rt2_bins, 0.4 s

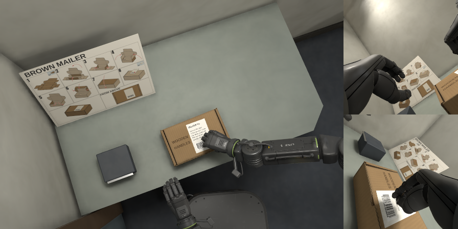R 431 135 867, 14 26 -96, 45 85 29, 0, tips 12 40 99, 21 42 106, 3 40 104, -11 42 102, -23 44 92. L 300 261 924, 78 24 -58, -55 -17 -82, 26, tips 13 -20 104, 17 -59 105, 3 -59 105, -10 -59 102, -23 -61 92. Base. Camera 321 278 2092, 18 -2 -98, -8 -100 1

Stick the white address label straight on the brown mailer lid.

0 130 108 137 130 128 125 255 128 124 129 128 131 129 128 132 128 128 131 128 127 131 128 128 128 128 128 128 128 173 128 128 128 128 128 128 128 128 128 128 128 128 128 128 128 128 128 128
